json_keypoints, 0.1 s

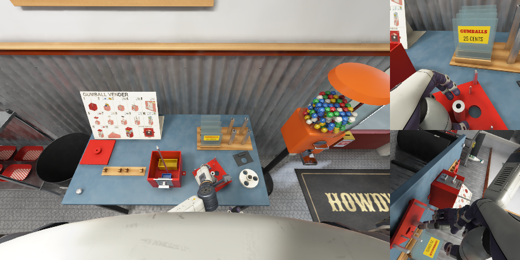R 205 -159 159, 93 -3 -35, 3 100 0, 7, tips 15 31 125, 15 63 126, 6 43 74, -10 40 66, -21 39 60. L 386 -88 65, 26 -42 -87, -85 -53 0, 46, tips 15 -16 124, 23 -78 126, 6 -77 125, -10 -40 66, -21 -39 59. Base. Head 0 56. Camera 121 0 864, 56 0 -83, 0 -100 0
{"right": {"points": [92.4, -155.9, 201.9, 204.2, -172.7, 159.5, 204.9, -145.4, 159.4], "thumb": [14.7, 31.0, 124.7], "index": [15.1, 63.1, 125.9], "middle": [6.5, 43.4, 74.5], "ring": [-9.6, 39.8, 65.7], "little": [-21.4, 38.9, 59.6]}, "left": {"points": [354.1, -37.0, 169.3, 357.6, -105.4, 65.3, 413.8, -70.6, 65.3], "thumb": [14.9, -16.3, 124.3], "index": [23.3, -77.6, 125.7], "middle": [5.9, -77.4, 125.3], "ring": [-10.0, -40.1, 65.9], "little": [-20.9, -39.4, 59.4]}, "base": [0.0, 0.0, 0.000], "head": [-0.002, 0.977]}

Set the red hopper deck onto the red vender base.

{"right": {"points": [92.2, -156.1, 202.0, 204.0, -172.9, 159.7, 204.8, -145.6, 159.5], "thumb": [14.9, 31.0, 124.8], "index": [14.6, 63.9, 125.8], "middle": [6.4, 42.7, 73.9], "ring": [-9.7, 39.9, 65.8], "little": [-21.1, 39.6, 59.8]}, "left": {"points": [354.3, -37.6, 166.8, 357.7, -106.0, 62.8, 414.0, -71.1, 62.8], "thumb": [15.1, -16.4, 124.4], "index": [23.3, -77.2, 125.2], "middle": [5.9, -76.9, 124.8], "ring": [-10.0, -40.2, 65.5], "little": [-21.4, -39.3, 59.8]}, "base": [0.0, 0.2, 0.000], "head": [-0.003, 0.977]}
